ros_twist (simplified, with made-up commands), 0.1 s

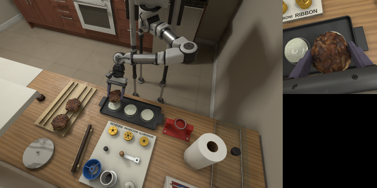R 706 -109 72, 62 -4 -78, -6 -100 1, 75. Base. Camera 1132 154 786, -55 -13 -83, -23 97 0

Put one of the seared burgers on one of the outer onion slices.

twist: {linear: {x: 0.087, y: -0.004, z: -0.083}, angular: {x: 0.05, y: -0.03, z: 0.00}}
gripper: {position: 0.074}
cmd_vel: {linear: {x: 0.000, y: 0.000}, angular: {z: 0.00}}
